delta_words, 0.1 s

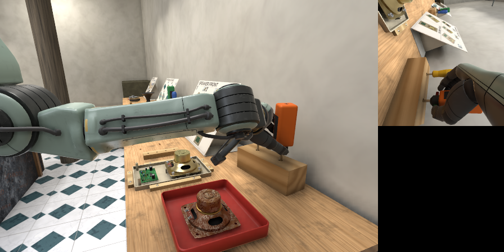R 226 188 494, 76 62 21, -6 -26 96, 43, tips 20 28 148, 27 89 150, 5 91 150, -16 94 146. Base. Camera 310, -1 26 97, 100 4 0

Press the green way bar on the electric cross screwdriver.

R right 1 near 1 tipaway 0 open 7t500494500i500505499m500504499r500505500 B500500500
